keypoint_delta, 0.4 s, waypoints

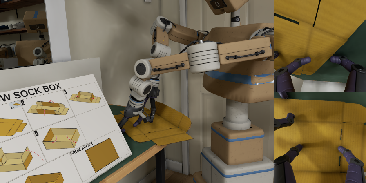R 22 361 1117, -24 97 -8, -34 -1 94, 100, tips 0 -59 146, 0 58 147. L -56 375 993, -25 87 42, -74 10 -66, 46, tips 0 32 130, 0 -31 131. Base. Camera 379, -1 21 98, 100 6 0

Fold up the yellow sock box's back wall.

R500509502497500513506502485t500501501i500498501 L503487501506500504500500497t500500500i500500500 B500500500
